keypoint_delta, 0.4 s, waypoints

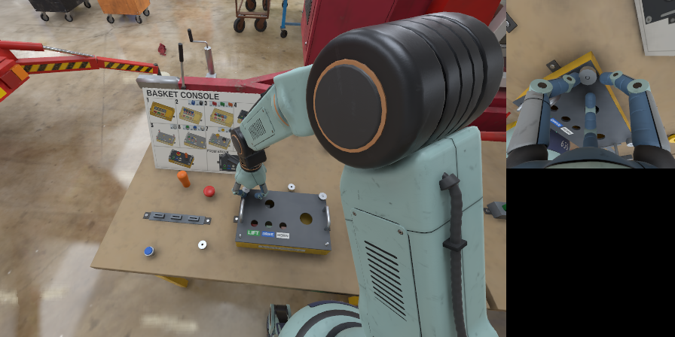R -8 623 346, -1 100 0, 90 1 44, 32, tips 0 -24 147, 21 12 147, -21 12 146. Base. Camera 701, 0 82 57, 100 0 0

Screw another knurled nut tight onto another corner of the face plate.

R476500522504501502496500498t500501500i499500501m500500501 B500500500
